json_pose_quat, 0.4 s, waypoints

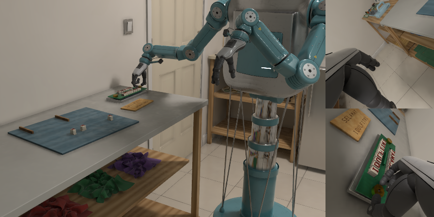R 144 -706 876, 0 0 -100, 100 -1 0, 12, tips 17 28 106, 18 66 108, 6 43 74. L 469 56 1106, 0 0 -100, -100 0 0, 96, tips 15 12 123, 21 -106 124, 4 -106 125. Base. Camera 1576 752 1406, -71 -63 -31, -67 75 0
{"right": {"position": [0.144, -0.706, 0.876], "rotation": [0.000, 0.710, 0.704, -0.002], "gripper": 0.012, "thumb": [0.017, 0.028, 0.106], "index": [0.018, 0.066, 0.108], "middle": [0.006, 0.043, 0.074]}, "left": {"position": [0.469, 0.056, 1.106], "rotation": [0.000, 0.707, -0.707, 0.000], "gripper": 0.096, "thumb": [0.015, 0.012, 0.123], "index": [0.021, -0.106, 0.124], "middle": [0.004, -0.106, 0.125]}, "base": [0.000, 0.000, 0.000]}

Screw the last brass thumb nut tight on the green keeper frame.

{"right": {"position": [0.144, -0.707, 0.875], "rotation": [-0.001, 0.808, 0.589, -0.002], "gripper": 0.007, "thumb": [0.018, 0.033, 0.104], "index": [0.019, 0.061, 0.105], "middle": [0.006, 0.044, 0.072]}}
